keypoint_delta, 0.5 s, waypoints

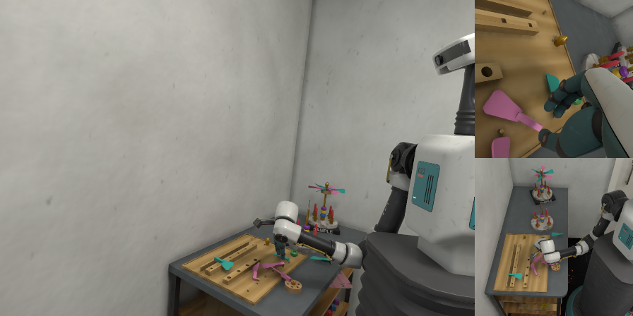R 216 479 1019, 21 98 1, -5 0 100, 22, tips 15 28 124, 23 66 125, 6 65 125, -10 40 66, -22 39 60. Base. Camera 545, 1 12 99, 100 -9 0

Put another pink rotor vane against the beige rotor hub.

R499528500500501504500501495t500501499i500499500m500500500r500500500l500500500 B500500500
